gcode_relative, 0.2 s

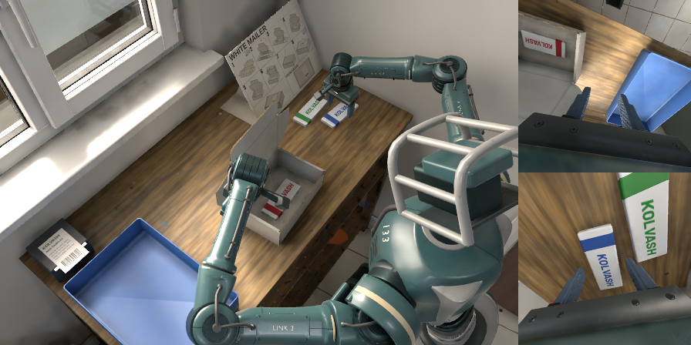R 523 -415 37, -2 -18 -98, 100 -7 0, 73. L 422 198 227, 18 4 -98, -16 99 1, 50. Base. Camera 16 599 1185, 38 -45 -81, -76 -65 0

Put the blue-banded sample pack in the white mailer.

T1 G91 G1 X0.6 Y-0.8 Z-13.4 A-0.1 B0.0 C0.1 S73.5
